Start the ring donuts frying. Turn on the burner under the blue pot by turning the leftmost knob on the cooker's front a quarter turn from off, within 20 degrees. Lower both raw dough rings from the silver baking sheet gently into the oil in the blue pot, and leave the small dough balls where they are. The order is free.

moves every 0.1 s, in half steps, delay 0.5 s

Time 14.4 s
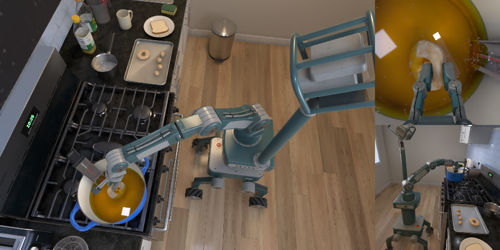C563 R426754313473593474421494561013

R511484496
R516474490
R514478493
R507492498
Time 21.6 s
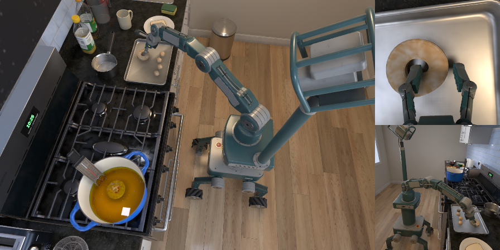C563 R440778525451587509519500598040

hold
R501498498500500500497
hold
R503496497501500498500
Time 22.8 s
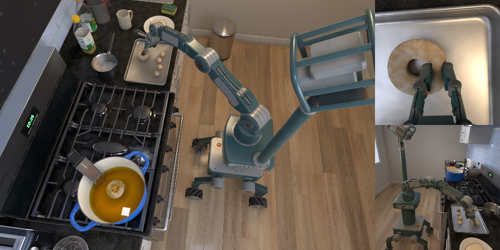C563 R440773525456588516514490598013

R505452485530490481500
R505456485526490485500
R504472490515494492500
hold
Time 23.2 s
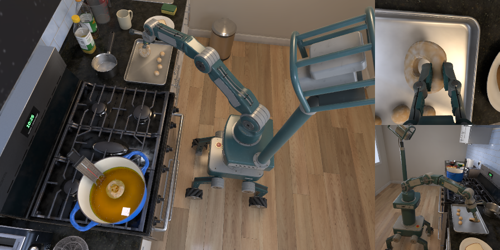C563 R441762523466588533504466594013

hold
hold
hold
hold
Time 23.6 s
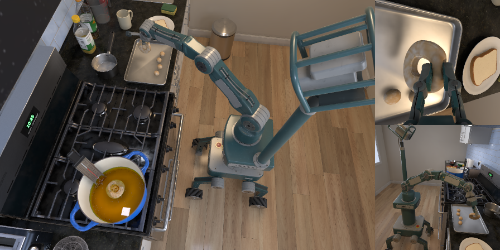C563 R441754521473584546493450586012

hold
R503498500
hold
R504496498
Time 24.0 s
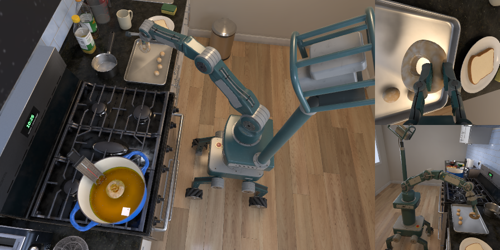C563 R441755521473584547493450586012

hold
hold
hold
R501496498
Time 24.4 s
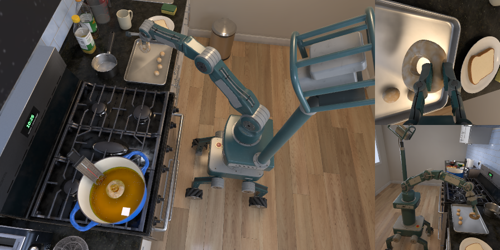C563 R441755521473584546493450586012

R501494493
R501486469501494498500
R500474436503486500500
R496462404503480500500
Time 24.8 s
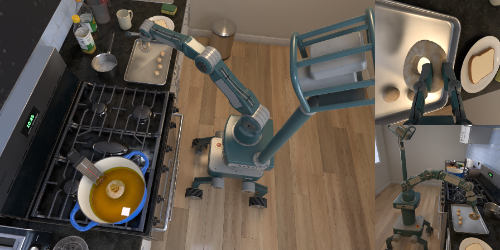C563 R442755521473584546493450586012

R496454383503478500500
R495450371503474500500
R495450369503474497500
R495452369503474497500
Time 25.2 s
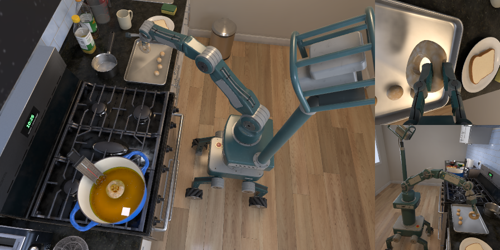C563 R441753514471584546489449586012

R495452369501472498500
R495450369501472498500
R493450370503474500500
R493450370503474500500
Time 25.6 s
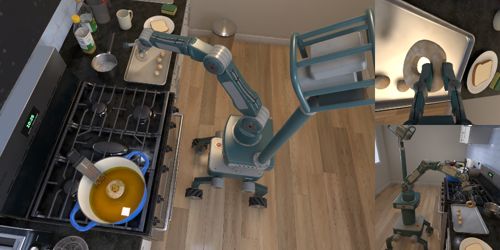C563 R440743488464583542473448581012

R495450369501472498500
R495452369503472497500
R493452370503474497500
R495454371501474498500
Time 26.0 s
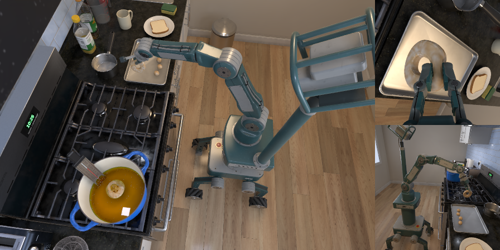C563 R439733460457583536458446573012

R496456370500474500500
R499460367502474501500
R500462365501474498500
R502466367501474498500
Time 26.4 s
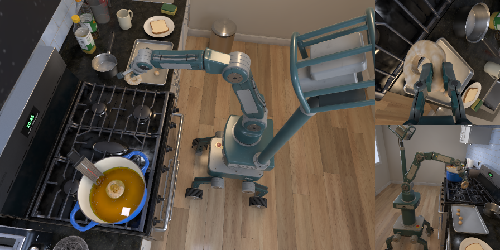C563 R437724432452582529443445561012

R503470368500474500500
R506474365500474500500
R506476365500476500500
R509480365498476499500
